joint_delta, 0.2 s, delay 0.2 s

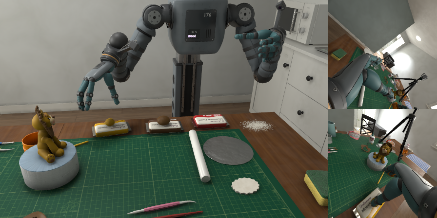R joints 3 31 21 129 12 -95 50, 413 -384 124, 31 5 -95, 60 -78 15, 96, tips 15 -10 124, 21 103 125, 4 105 126, -13 104 122, -28 98 106. L joints 14 23 2 135 -124 55 -98, 440 66 318, 23 -97 1, -97 -23 2, 96, tips 15 12 123, 21 -106 124, 4 -106 125, -13 -107 122, -28 -104 102. Torso joints 652. Camera 1182 -283 478, -89 11 -44, 12 99 1

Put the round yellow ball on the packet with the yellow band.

R612553463404528489492500t500498500i500503499m500501499r500502499l500506497 L500500501502500501501500
